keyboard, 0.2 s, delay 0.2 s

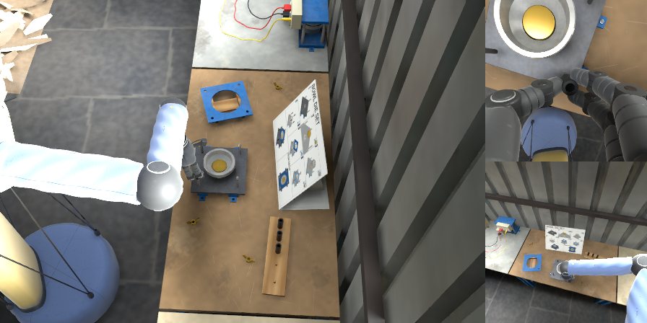R -183 1671 1025, 21 98 1, 21 -4 -98, 6, tips 0 -15 176, 15 15 178, -15 13 178. Base. Camera 1811, -1 84 54, 100 1 0

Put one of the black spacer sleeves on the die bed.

> f20 x6
